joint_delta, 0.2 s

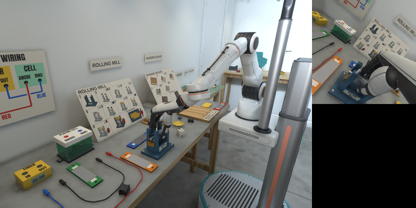R joints -85 32 88 -73 71 86, 273 643 94, 15 3 -99, 98 15 15, 29, tips 19 45 180, 32 95 181, 5 95 181, -17 115 173, -38 129 154. Torso joints 498. Base. Camera -262 1239 527, 64 -69 -33, -73 -68 0

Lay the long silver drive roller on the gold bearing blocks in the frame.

R501499500500500499485t504535489i499484496m501484494r500500500l501499500 B500500500
